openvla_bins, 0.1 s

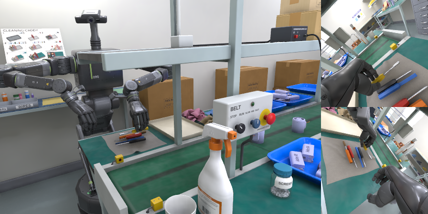R -343 96 1047, 5 96 27, 91 7 -40, 40, tips 15 20 124, 21 74 125, 4 74 125, -12 75 122, -28 77 109. L -111 107 1083, 11 99 12, -39 -7 92, 11, tips 16 -32 125, 21 -59 125, 4 -57 125, -12 -55 121, -28 -54 109. Base. Camera 461, -5 -96 -27

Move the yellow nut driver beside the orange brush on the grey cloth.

128 128 128 128 128 128 107 128 128 128 128 128 128 128 128 128 128 128 128 128 128 128 120 125 140 127 130 128 0 128 128 128 128 128 128 128 128 128 128 128 128 128 128 128 128 128 128
